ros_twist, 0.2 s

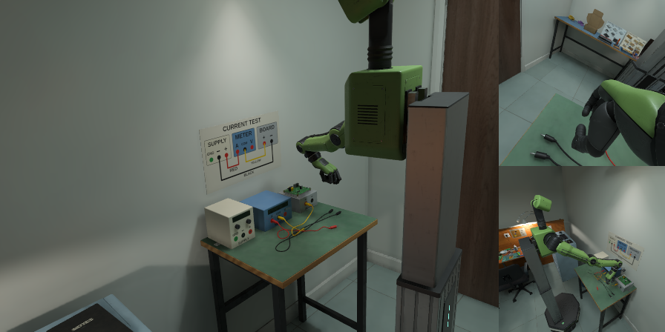R 443 -452 166, -4 -16 -99, -99 14 2, 8, tips 18 31 106, 18 64 108, 6 43 74, -10 40 66. Base. Camera -356 1056 801, 62 -73 -29, -77 -63 -8

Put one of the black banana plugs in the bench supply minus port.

twist: {linear: {x: -0.002, y: 0.000, z: -0.101}, angular: {x: 0.00, y: 0.00, z: 0.00}}
gripper: {position: 0.008}
thumb: {thumb_x: 0.000, thumb_y: 0.000, thumb_z: 0.000}
index: {index_x: 0.000, index_y: 0.000, index_z: 0.000}
middle: {middle_x: 0.000, middle_y: 0.000, middle_z: 0.000}
ring: {ring_x: 0.000, ring_y: 0.000, ring_z: 0.000}
cmd_vel: {linear: {x: 0.000, y: 0.000}, angular: {z: 0.00}}
